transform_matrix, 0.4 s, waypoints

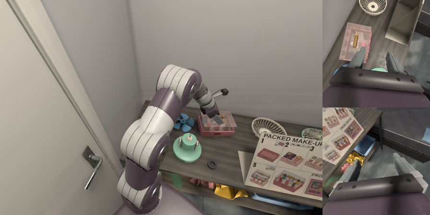R 211 -425 262, 71 -27 -65, -35 -94 0, 94. L 555 150 243, 42 -45 -79, -75 -67 -1, 60. Base. Head 42 46. Camera 1 53 808, 52 46 -72, 66 -75 0
right matrix: 0.605 -0.351 0.714 0.211 -0.224 -0.936 -0.271 -0.425 0.764 0.004 -0.645 0.262; gripper: 0.094
left matrix: 0.519 -0.746 0.417 0.555 -0.594 -0.665 -0.452 0.150 0.615 -0.013 -0.789 0.243; gripper: 0.060
base: 0.000 0.000 0.000
head: 0.726 0.803

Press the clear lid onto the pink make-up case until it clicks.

done
